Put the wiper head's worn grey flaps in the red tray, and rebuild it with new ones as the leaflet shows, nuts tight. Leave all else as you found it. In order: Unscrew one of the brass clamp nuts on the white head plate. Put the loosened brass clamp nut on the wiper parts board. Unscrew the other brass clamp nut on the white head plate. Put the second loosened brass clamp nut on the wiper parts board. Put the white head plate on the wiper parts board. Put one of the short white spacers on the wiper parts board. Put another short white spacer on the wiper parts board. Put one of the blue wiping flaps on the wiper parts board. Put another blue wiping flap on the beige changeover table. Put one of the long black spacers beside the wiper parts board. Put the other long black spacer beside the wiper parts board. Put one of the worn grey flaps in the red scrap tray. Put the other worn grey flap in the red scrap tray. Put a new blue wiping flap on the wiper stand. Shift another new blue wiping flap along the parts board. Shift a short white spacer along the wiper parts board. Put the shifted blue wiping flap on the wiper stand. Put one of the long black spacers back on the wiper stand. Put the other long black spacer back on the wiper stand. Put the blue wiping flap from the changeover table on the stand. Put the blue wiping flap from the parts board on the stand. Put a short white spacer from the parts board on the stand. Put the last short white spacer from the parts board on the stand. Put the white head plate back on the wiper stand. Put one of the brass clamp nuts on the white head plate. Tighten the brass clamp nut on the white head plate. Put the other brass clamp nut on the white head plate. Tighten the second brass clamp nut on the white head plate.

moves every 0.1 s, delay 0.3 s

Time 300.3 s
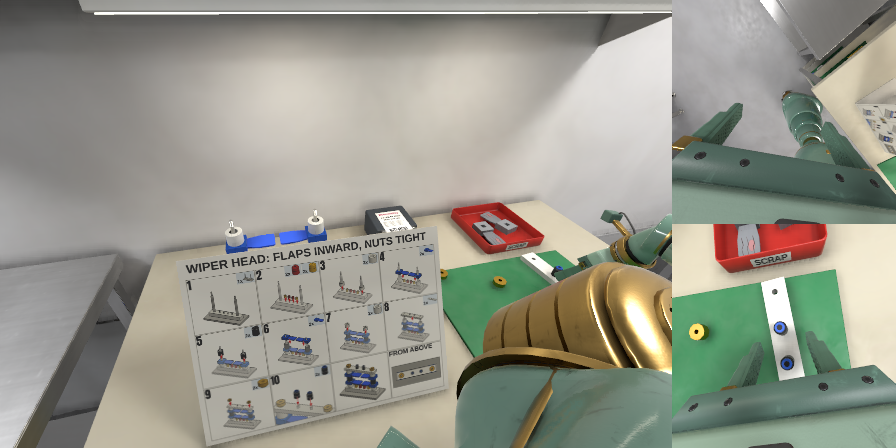C535 R641631379484587547595500532060e611564295 L378542234500600501566500575110e393503165 E451535

R501502499
hold
R500500500500500500460
R500500500500500500460
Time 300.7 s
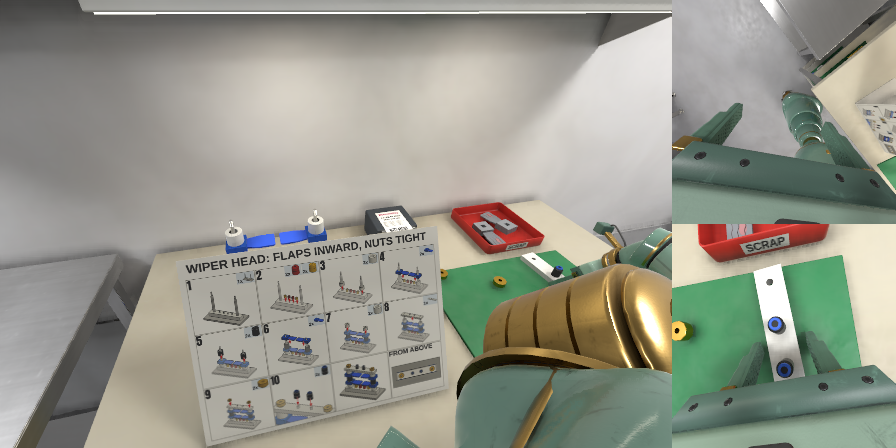C535 R641637379484587548595500531060e609569297 L378542234500600501566500575110e393503165 E451535

R500499500500500500460
R500499500500500500490
R500499500500500500490
R500499500500500500490
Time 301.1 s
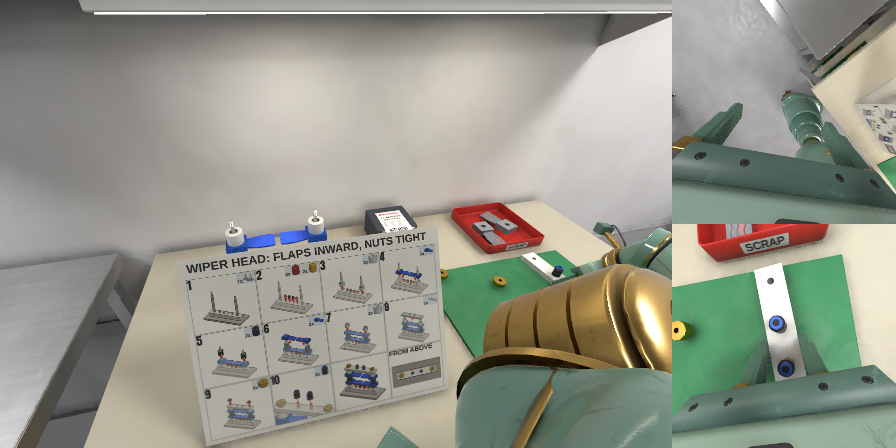C535 R641637379485587548595500531039e609569297 L378542234500600501566500575110e393503165 E451535

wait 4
R494489499500498500500
R487477499500496500500
R472468499500493500500e510486477
R457464499500490500500e510485476
R448463499500488500500
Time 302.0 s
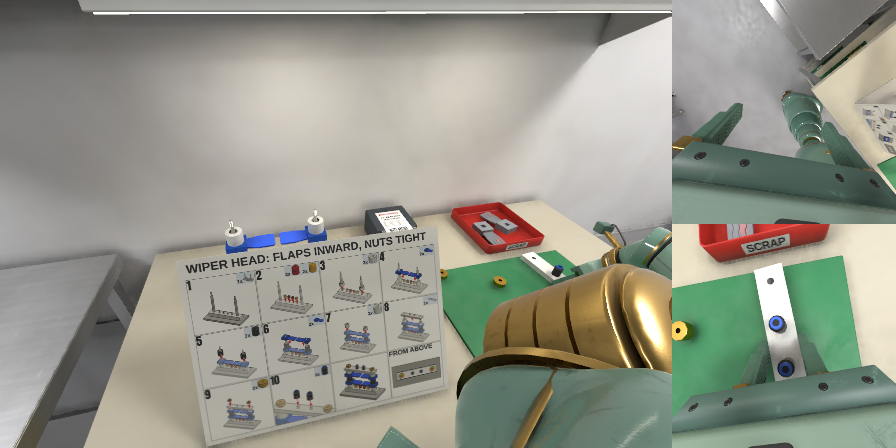C535 R639634379484587547595500533039e610566294 L378542234500600501566500575110e393503164 E451535

R444464499500486501500
R443465499500485501500
R443466499500486501500e503487499
R442467499500486501500
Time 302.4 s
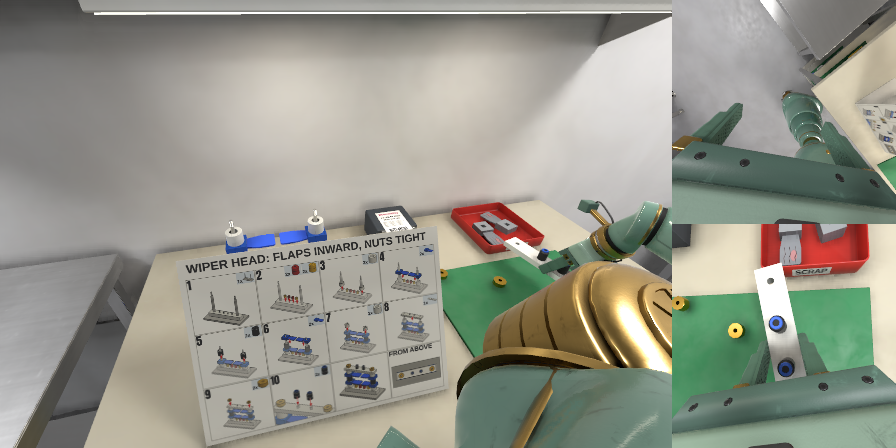C535 R624621379479587545590499544039e614561287 L378542234500600501566500575110e393503165 E451535

R441468498500485501500
R441469498500485501500
R440470499500485501500e498490517
R440471499500485501500e496492521
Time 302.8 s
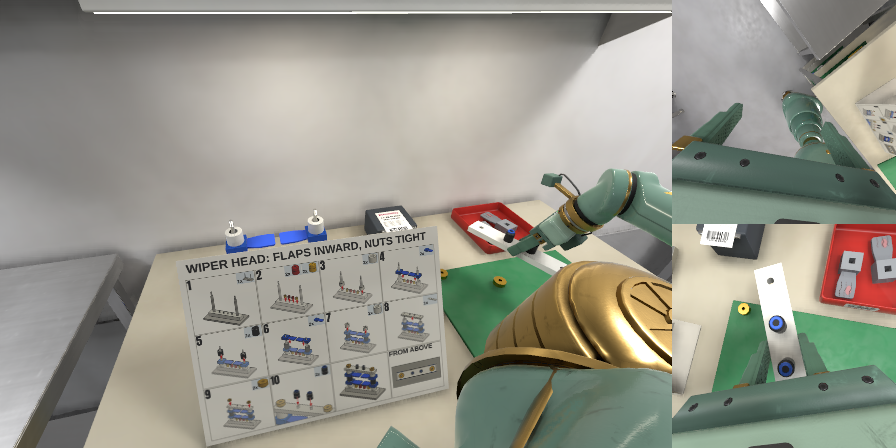C535 R596604379469587539577499564039e616552286 L379542234500600501566500575110e393503165 E451535

R440472499500485500500e493492528
R439474499500485500500e491492531
R439474499500485501500e488493534
R439475498500485501500e486493535
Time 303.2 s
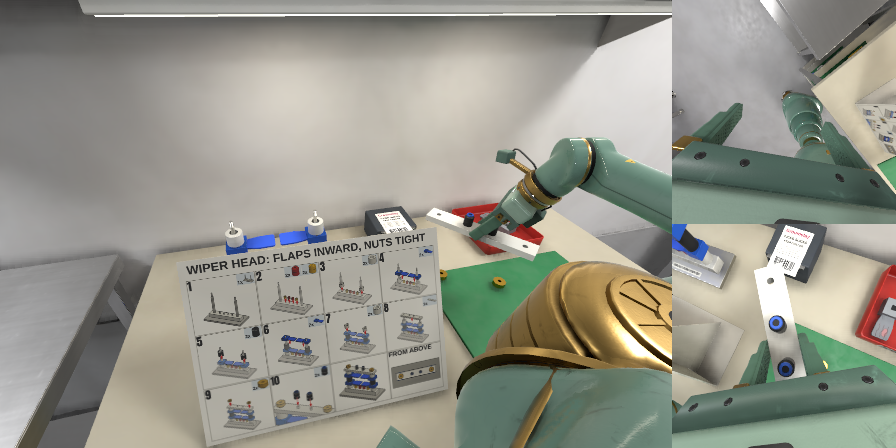C535 R573594379462587532563499577039e615549292 L378542234500600501566500575110e393503165 E451535

R439477498500485501500e482494538
R438478498500484501500e477493541
R438480498500484500500e472494543
R438482499500485500500
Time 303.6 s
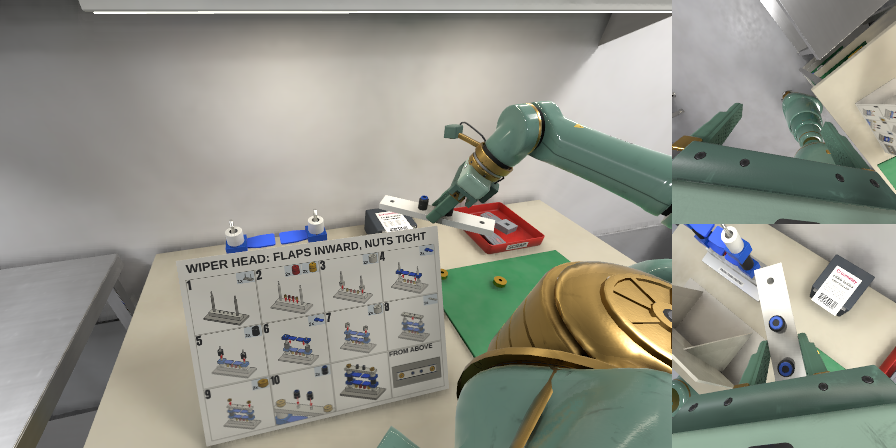C535 R544581379455587521542500591039e608544311 L378542234500600501566500575110e393503165 E451535

R437484499500485501500
R437489497500484501500
R437492498501484501500
R436496498501484501500
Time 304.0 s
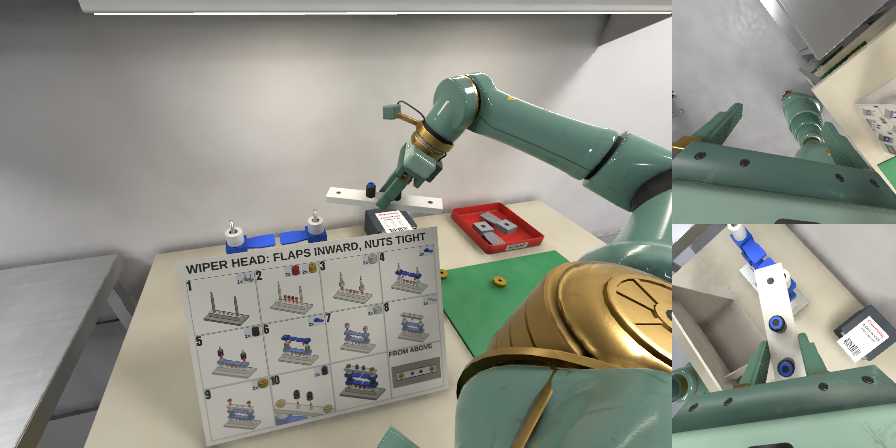C535 R520574379452587511522500597039e598542325 L378542234500600501566500575110e393503165 E451535

R437503498500484501500
R441512499500486501500
R448518499501488501500
R462519499501491500500
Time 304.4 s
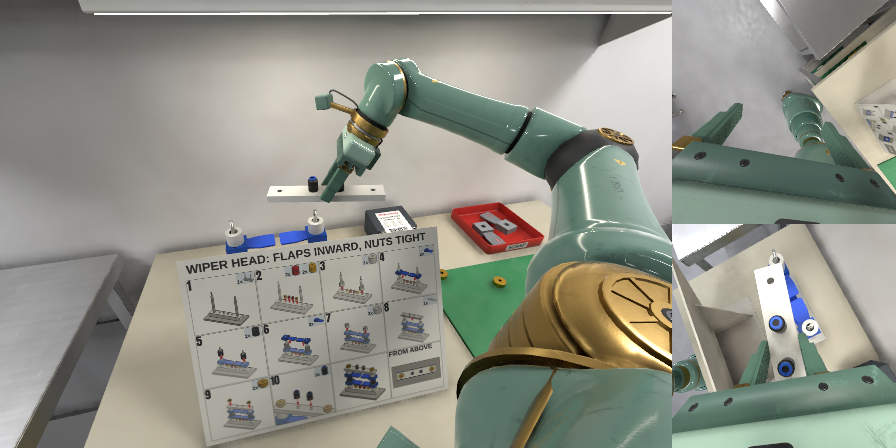C535 R492571378450587499498500600039e578539341 L378542234500600501566500575110e393503165 E451535

R477516500501494500500
R490509501
hold
hold
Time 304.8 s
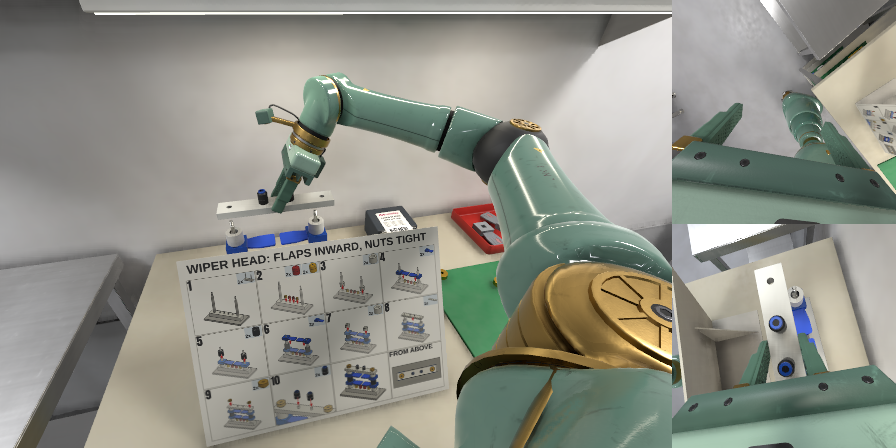C535 R469578377452587489479501598039e559540349 L378542234500600501566500575110e394503164 E451535

hold
hold
R501503506
R501508513
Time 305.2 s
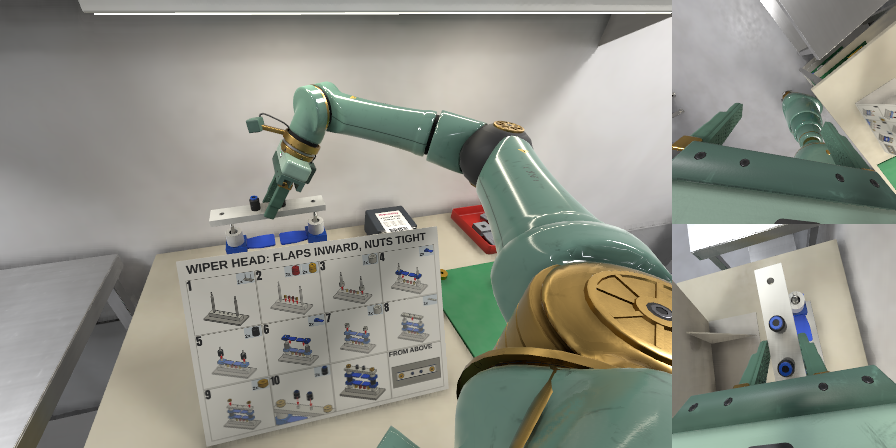C535 R466581378452587489477500597039e556540350 L378542234500600501566500575110e393503165 E451535

R501509517
R501508517
R501508511
R501508506
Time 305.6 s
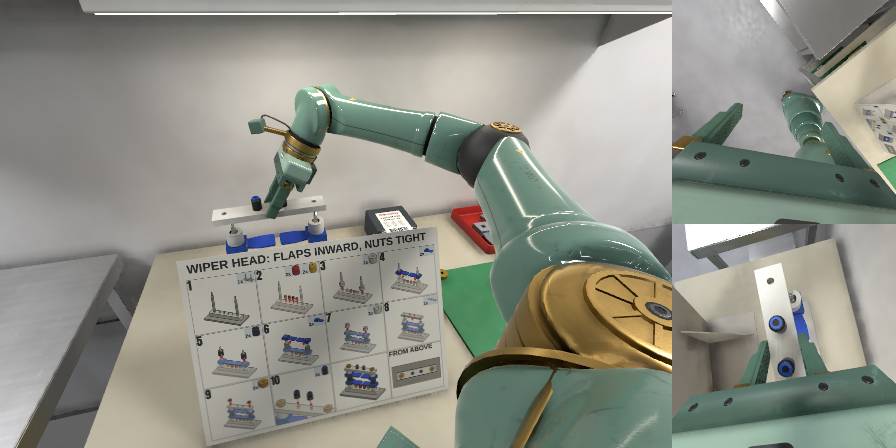C535 R466582381452587488477500597039e555541350 L378542234500600501566500575110e393503165 E451535

R500508502
R500508500
R501506499
hold
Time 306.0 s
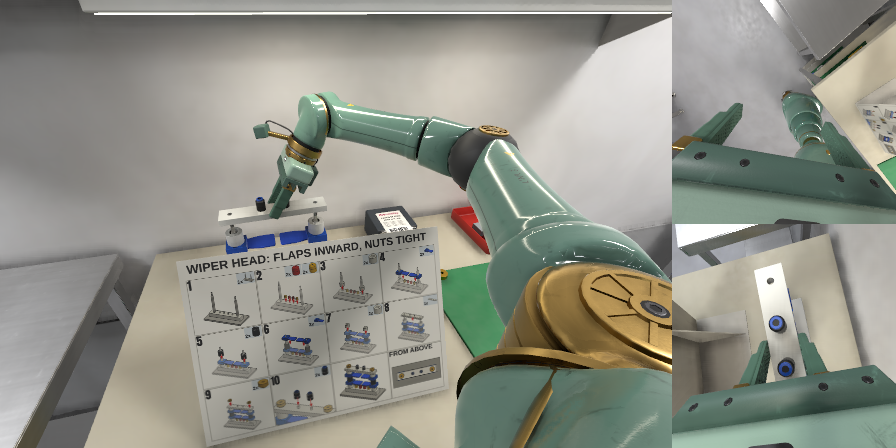C535 R467587386452587489477500597039e552543351 L378542234500600501566500575110e393503165 E451535

hold
hold
hold
hold
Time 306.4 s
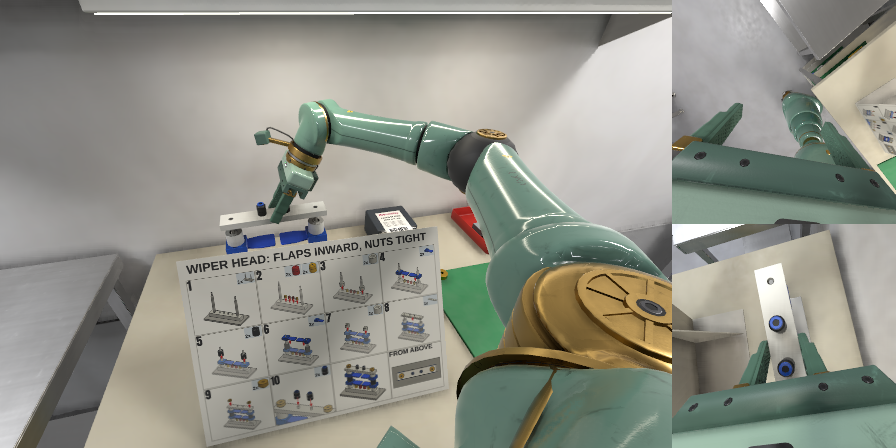C535 R467589386452587489477500597039e552543351 L378542234500600501566500575110e393503165 E451535

R501498500
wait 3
R500500498502500499500
R500501497503500499500
R500502497502500499500
R500503498501500499500
R500505499
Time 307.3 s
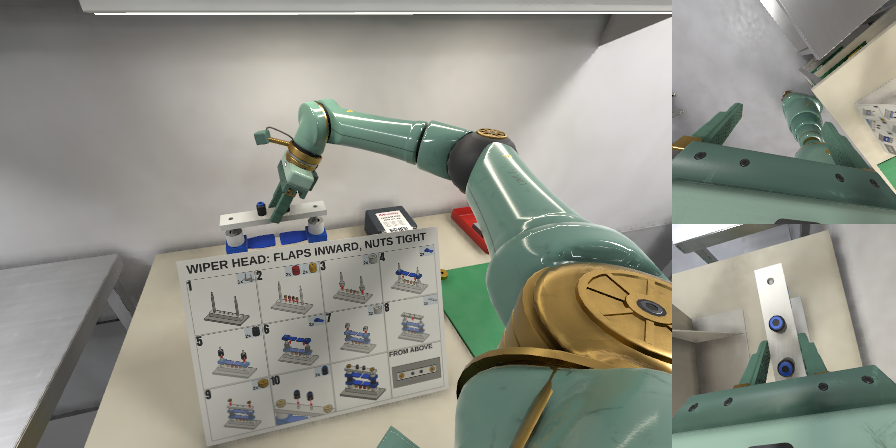C535 R467589386452587490477499597039e553543351 L378542234500600501566500575110e393503165 E451535

R500506499
R501505499499500501500
R502505500498500501500
R502505501497500501500
